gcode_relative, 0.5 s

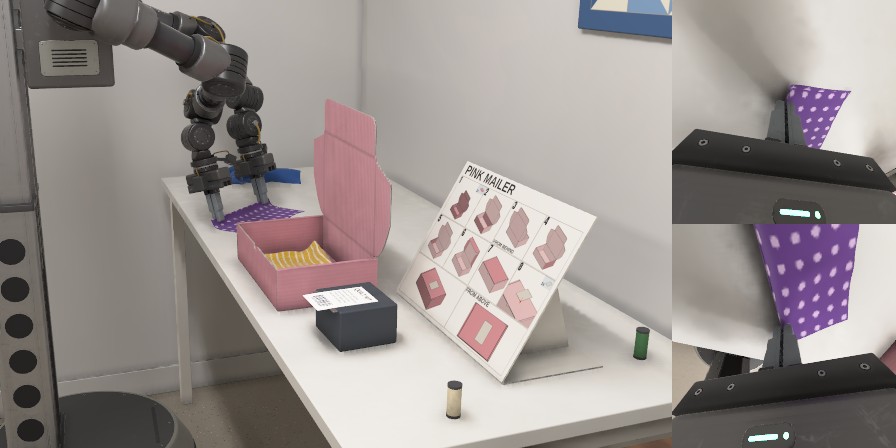R 371 32 804, 19 -20 -96, 67 -69 27, 2. L 513 169 804, 19 -20 -96, 67 -69 27, 2. Base. Camera 87 -2035 1412, 27 92 -29, 96 -28 1

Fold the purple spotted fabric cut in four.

T1 G91 G1 X-0.1 Y0.0 Z0.0 A-0.1 B-0.5 C0.0 S28.9
T2 G91 G1 X-0.3 Y0.0 Z-0.3 A0.0 B0.0 C0.0 S28.9
